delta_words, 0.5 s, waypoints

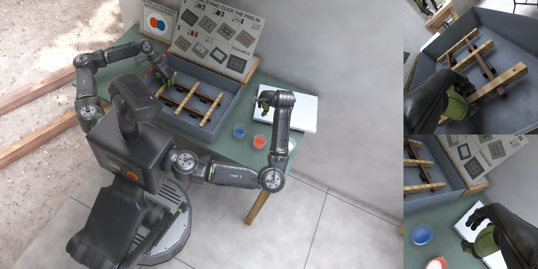R 321 1020 806, 0 100 0, -5 0 100, 29, tips 15 25 124, 23 69 125, 6 68 125, -10 40 66, -21 39 59. L -123 1161 1049, 1 100 -7, -87 4 49, 11, tips 16 -32 124, 24 -58 125, 7 -58 126, -10 -43 56, -22 -42 51. Base. Camera 2002, 5 84 55, 100 -6 0

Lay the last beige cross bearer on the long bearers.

R right 0 close 1t500499500i500500500m500500500r500500500l501500500 L down 4 near 2 close 11t500488497i498507498m498507497r500500500l500500500 B500500500
